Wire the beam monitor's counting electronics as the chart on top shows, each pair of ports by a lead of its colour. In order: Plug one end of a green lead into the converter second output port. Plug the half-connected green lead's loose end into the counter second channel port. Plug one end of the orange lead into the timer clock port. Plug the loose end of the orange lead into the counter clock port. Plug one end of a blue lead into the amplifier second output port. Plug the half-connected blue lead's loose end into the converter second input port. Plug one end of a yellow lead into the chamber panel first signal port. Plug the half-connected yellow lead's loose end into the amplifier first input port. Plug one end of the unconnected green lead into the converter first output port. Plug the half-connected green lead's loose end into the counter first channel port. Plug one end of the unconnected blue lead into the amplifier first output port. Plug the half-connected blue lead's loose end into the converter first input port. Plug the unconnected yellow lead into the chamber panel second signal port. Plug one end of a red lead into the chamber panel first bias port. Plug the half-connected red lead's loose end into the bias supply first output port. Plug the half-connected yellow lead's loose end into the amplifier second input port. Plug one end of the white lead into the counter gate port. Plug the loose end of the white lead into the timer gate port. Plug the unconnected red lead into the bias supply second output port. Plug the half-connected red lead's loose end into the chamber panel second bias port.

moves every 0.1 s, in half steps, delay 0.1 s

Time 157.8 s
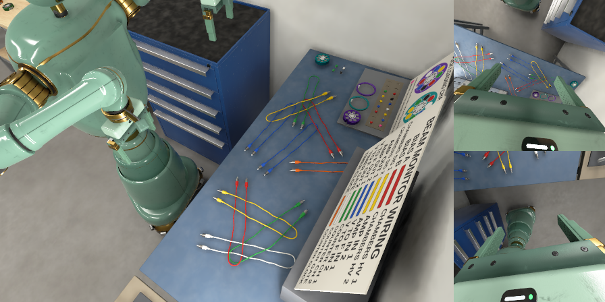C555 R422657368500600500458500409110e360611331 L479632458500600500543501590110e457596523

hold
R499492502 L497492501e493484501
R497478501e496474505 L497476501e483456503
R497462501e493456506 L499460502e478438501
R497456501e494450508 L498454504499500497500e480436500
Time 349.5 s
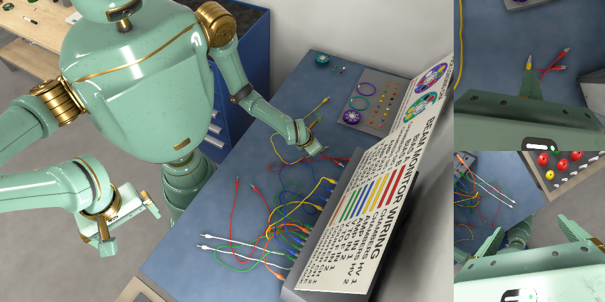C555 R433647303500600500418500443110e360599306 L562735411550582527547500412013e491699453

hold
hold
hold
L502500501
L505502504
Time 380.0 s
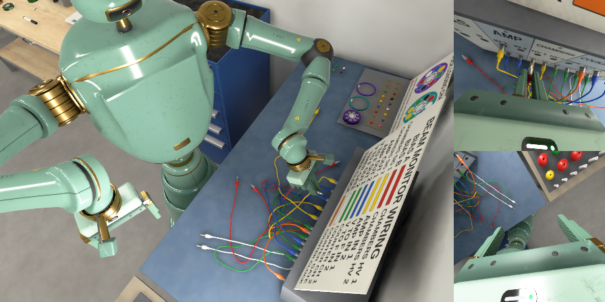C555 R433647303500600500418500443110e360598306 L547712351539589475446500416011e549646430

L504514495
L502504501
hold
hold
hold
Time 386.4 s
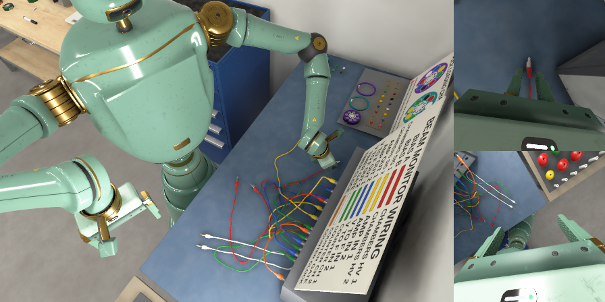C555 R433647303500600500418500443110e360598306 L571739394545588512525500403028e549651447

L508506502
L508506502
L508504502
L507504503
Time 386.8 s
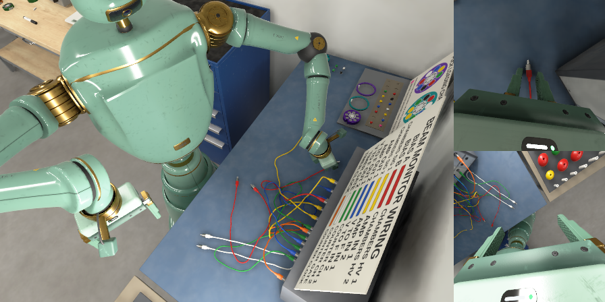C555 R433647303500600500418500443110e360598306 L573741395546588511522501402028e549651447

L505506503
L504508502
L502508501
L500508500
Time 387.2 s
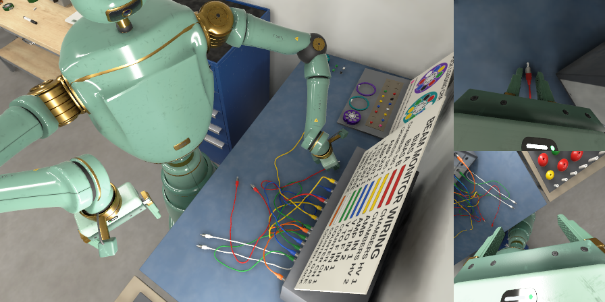C555 R433647303500600500418500443110e360598306 L574742395546588511522501403028e549652447

L498508499
L500500500
hold
hold
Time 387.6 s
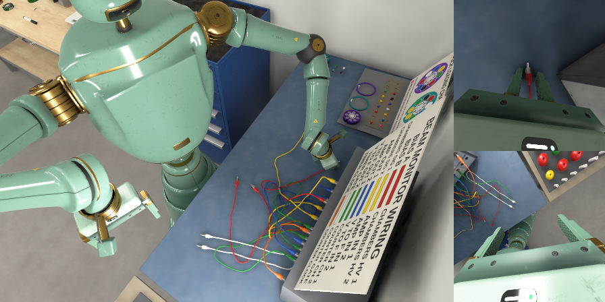C555 R433647303500600500418500443110e360598306 L574743395546588511522500403028e549652447

hold
hold
hold
L498500499500500500472
hold
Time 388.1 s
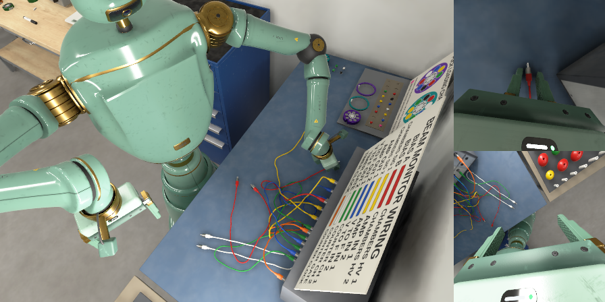C555 R433647303500600500418500443110e360598306 L574743395546588511522501403026e549652447

hold
L499500502
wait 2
L500474500497502501500
L500448500497504501500
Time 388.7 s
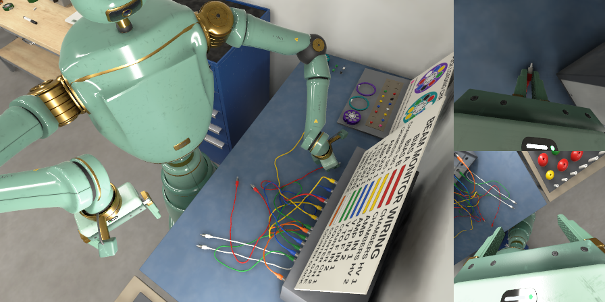C555 R433647303500600500418500443110e360598306 L574742395546588511522500402011e549651448

L500428500500506500500
L499418497502510501500
L493422490502520501500
L487434485500530500500
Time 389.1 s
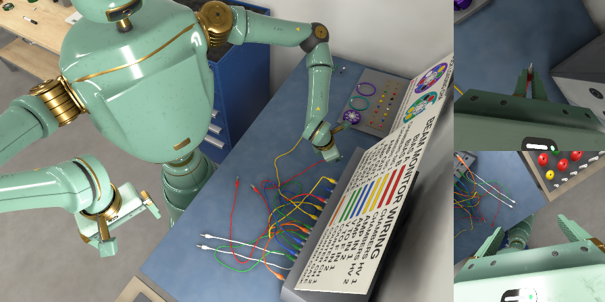C555 R433647303500600500418500443110e360598306 L573726394546589507515500401011e551643455

L484448482500536500500
L484462482500536500500
L483470481500536500500
L483470481500538500500
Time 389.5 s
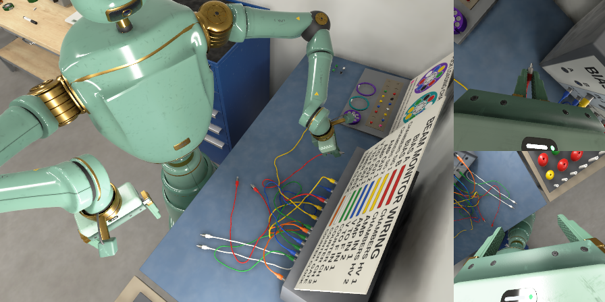C555 R433647303500600500418500443110e360598306 L570716391546588495489500401011e552639459

L483470481500538500500
L483472483500538500500
L484476482499538502500
L487484481497536501500
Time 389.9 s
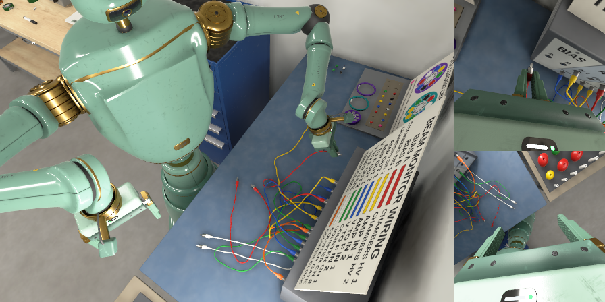C555 R433647303500600500418500443110e360598306 L566710386543588482460500408011e551636464

L499508479498526499500
L511530481500518500500
L510528487500510500500
L504514495
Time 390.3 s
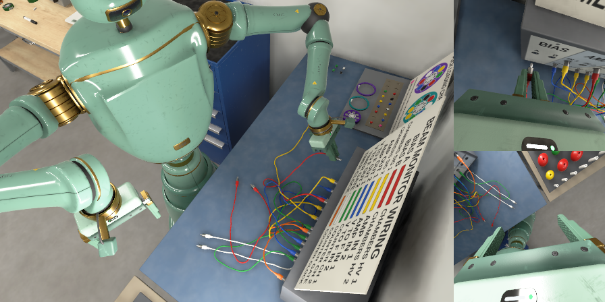C555 R433647303500600500418500443110e360598306 L567713382539589474444500417011e551637462

hold
hold
hold
hold
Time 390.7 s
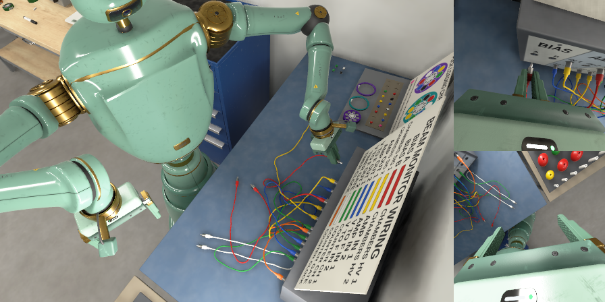C555 R433647303500600500418500443110e360598306 L567714382539588473444500417011e551638462

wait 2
L511498492
L519498483500498500500
L518498484
L514498489
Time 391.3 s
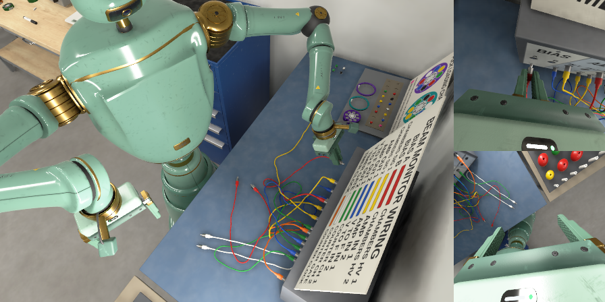C555 R433647303500600500418500443110e360598306 L570714379539588474445500417011e552638460

L512498493
L512498493
L515498492
L518498491
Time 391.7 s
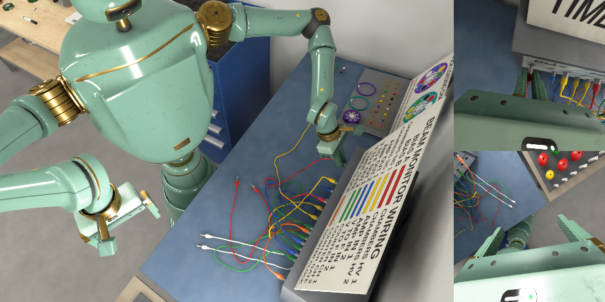C555 R433647304500600500418500443110e360598306 L571714378538589474445499417011e552638459

L518500491
L515500492
hold
hold
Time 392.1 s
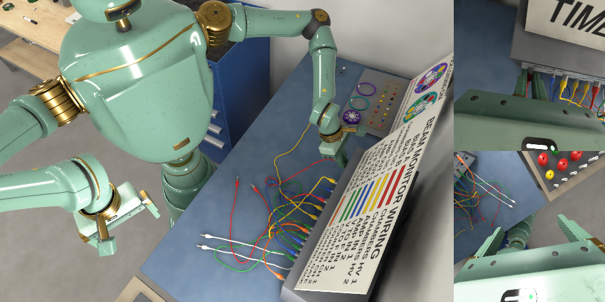C555 R432647304500600500418500443110e360598306 L572714378537589475445499417011e552639458

hold
L508498497
L503498499497500496517
L502498501
hold
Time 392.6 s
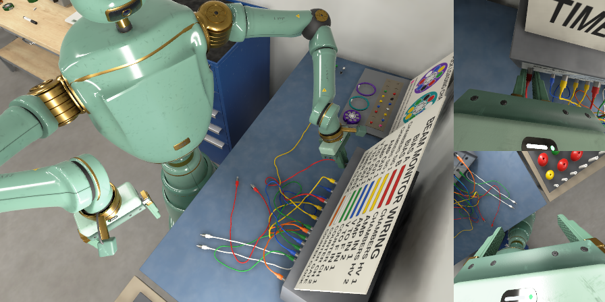C555 R433647303500600500418500443110e360598306 L573714377538589474445499417028e552638458

hold
L496496503500498500500
L490478507500494500500
L482458514501490498500
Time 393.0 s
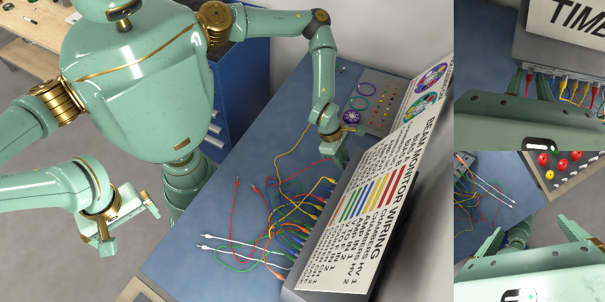C555 R433647303500600500418500443110e360598306 L572713378539588474446499416028e552638459

L479456535499480497500
L481468555499470497500
L486492567498466495500
L494512570498464495500
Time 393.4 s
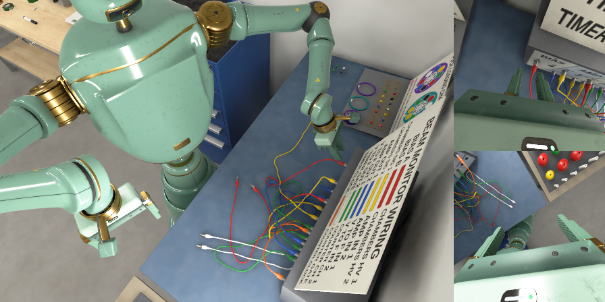C555 R433647303500600500418500443110e360598306 L568705387545587480460500408028e551635466

L497522572498462495500
L498526574499462493500
L496526573501462494500
L496524573501462494500
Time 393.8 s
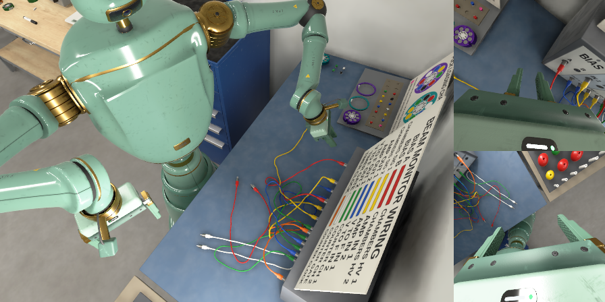C555 R433647303500600500418500443110e360598306 L567709400552585491484499401028e550635470

L497524572502464492500
L497526572502464492500e498498510
L497524572502462492500
L496524569503462493500
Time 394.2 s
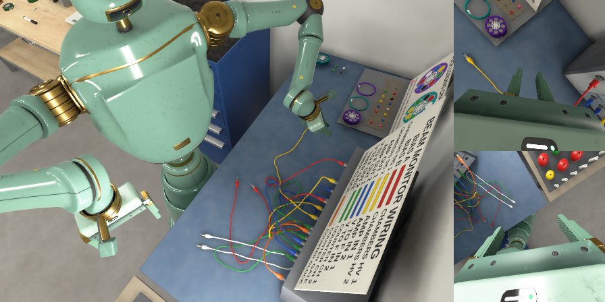C555 R433647303500600500418500443110e360598306 L567716418557582508515500401028e548635474

L495526571503462495500
L495524571503462495500
L495522571503462493500
L496522569505464494500
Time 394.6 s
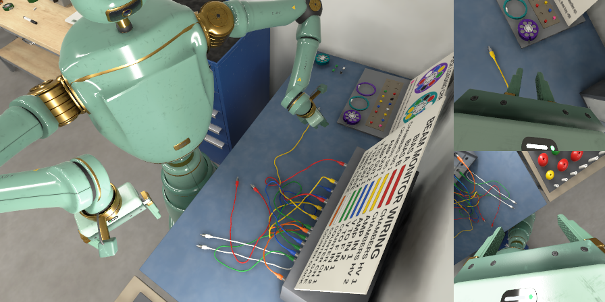C555 R433647303500600500418500443110e360598306 L566721433556579526543500409028e548636475

L496524569504464495500
L495526568504462495500
L496528569505462494500
L499530564504464495500
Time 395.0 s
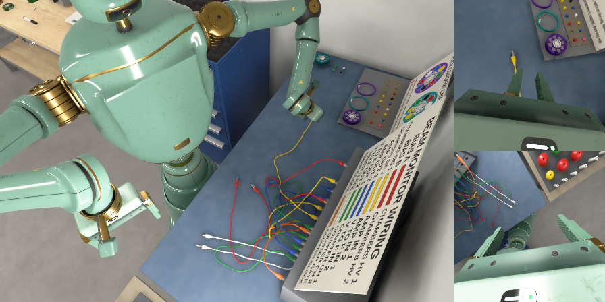C555 R433647303500600500418500443110e360598306 L565727448550575543566500425028e547637476

L502540552504472497500
L505548536503480499500
L504534520502488501500
L502514505500496500500
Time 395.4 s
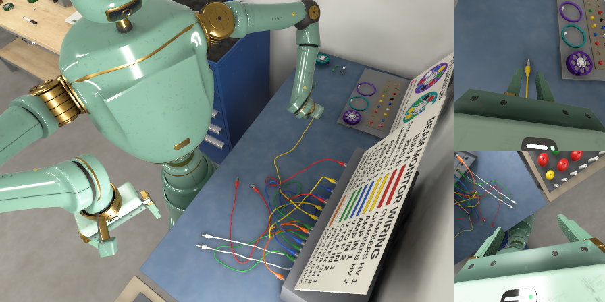C555 R433647303500600500418500443110e360598306 L565736458541573554579500439028e547641474

L500504500
hold
hold
hold
